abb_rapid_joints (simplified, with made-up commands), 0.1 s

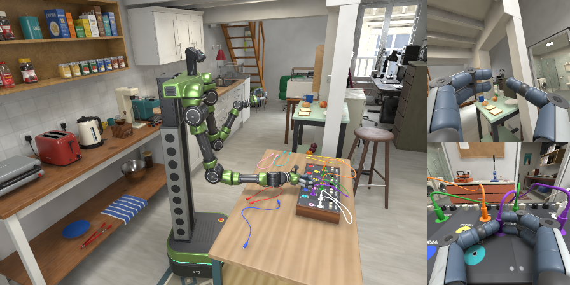R joints 7 7 87 73 -31 17, 742 -260 81, 95 -30 -5, -30 -95 7, 2, tips 0 -7 126, 12 11 131, -12 12 131. L joints 38 1 144 55 -52 30, 499 473 449, 69 52 51, 69 -69 -22, 21, tips 0 20 130, 12 -18 131, -12 -18 131. Torso joints 528. Base. Camera 353 -1549 877, -12 91 -39, 99 11 -5
T_ROB_R: MoveAbsJ [6.9,7.4,87.3,72.9,-30.9,16.6], v10, fine, tool0;
T_ROB_R: g_MoveTo 1.8;
T_ROB_R: Set_thumb [0.0,-7.3,126.0];
T_ROB_R: Set_index [11.5,11.5,131.4];
T_ROB_R: Set_middle [-11.5,11.8,131.2];
T_ROB_L: MoveAbsJ [38.3,1.3,143.7,54.7,-51.7,29.7], v10, fine, tool0;
T_ROB_L: g_MoveTo 20.9;
T_ROB_L: Set_thumb [0.0,19.7,129.5];
T_ROB_L: Set_index [11.5,-18.3,130.7];
T_ROB_L: Set_middle [-11.5,-18.4,130.6];
Set_torso [528.1];
Set_base [0.0,0.0,0.0];

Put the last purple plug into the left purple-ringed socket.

T_ROB_R: MoveAbsJ [6.9,7.4,87.1,73.5,-30.7,15.8], v30, fine, tool0;
T_ROB_R: g_MoveTo 0.0;
T_ROB_R: Set_thumb [0.0,-4.3,122.5];
T_ROB_R: Set_index [11.5,6.0,125.9];
T_ROB_R: Set_middle [-11.5,5.8,125.7];
T_ROB_L: MoveAbsJ [38.4,1.3,143.8,54.8,-51.7,29.7], v10, fine, tool0;
T_ROB_L: g_MoveTo 20.8;
T_ROB_L: Set_thumb [0.0,19.6,129.6];
T_ROB_L: Set_index [11.5,-18.2,130.8];
T_ROB_L: Set_middle [-11.5,-18.9,130.8];
Set_base [0.0,-0.2,0.0];
